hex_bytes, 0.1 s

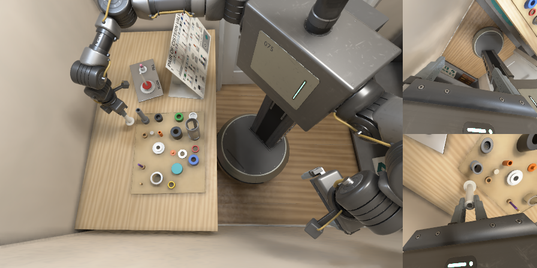R -395 859 409, 0 100 0, 82 1 -57, 19. L 263 575 29, 8 99 7, -42 -3 91, 110. Base. Camera 1045, -5 94 33, 100 5 0

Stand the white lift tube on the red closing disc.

8DA7AA776800800800E85800800800800800800000800800800
